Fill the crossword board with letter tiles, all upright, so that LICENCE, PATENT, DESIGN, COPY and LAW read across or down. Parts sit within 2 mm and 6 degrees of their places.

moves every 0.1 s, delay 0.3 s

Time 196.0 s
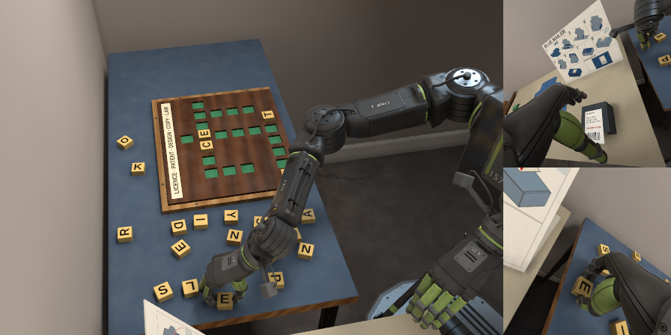C545 R486751396500600501400500498030t515526624i524570625m506570625r490540563l479539557e542689466 L582700368500600500585500553096t515512623i521394624m504394625r487393622l472396602e645656316

R498469510500495500500r500500497l500500498e496484513
R494479523500489500500e496488529
R491490537500483500500e498494545
R491497550500479500500r500501498l500501499
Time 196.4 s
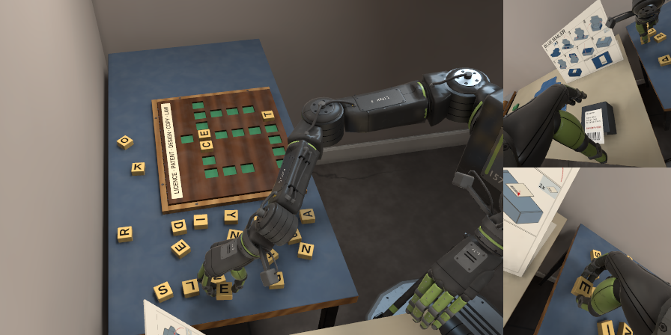C545 R486740397500600501400500496029t515526624i523570625m506570625r490540560l479539554e541685469 L582700368500600500585500553096t515512623i521394624m504394625r487393622l472396602e645656316

R492498556499476500500
R496499560499475500500
R500498561500475500500r499501499l500501499
R505499563500475500500
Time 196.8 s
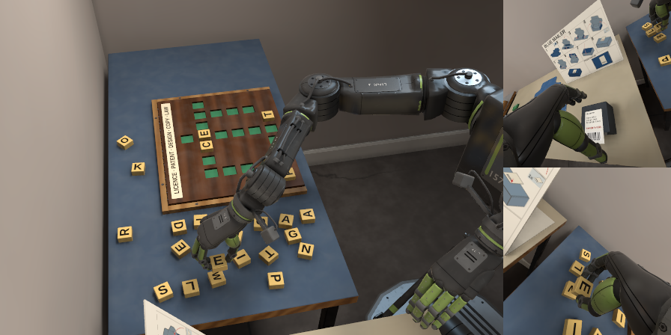C545 R482736417500600501406500465029t515526624i523570625m506570625r490541557l479540552e541682494 L582699368500600500585500553096t515512623i521394624m504394625r487393622l472396602e645656316

R508499564500474500500
R513499565500474500500m500492498r500502499l500501499
R516498567500474500500
R520499567501474500500
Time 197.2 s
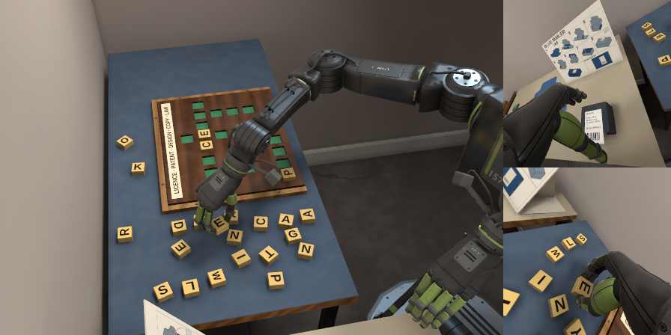C545 R482736441500600500422500438029t515526624i523570625m506570625r490541557l478541551e547682513 L582699368500600500585500553096t515512623i521394624m504394625r487393622l472396602e645656316

R524499568501474500500
R529500569501474499500
R532500569500475499500
R535500570500475499500
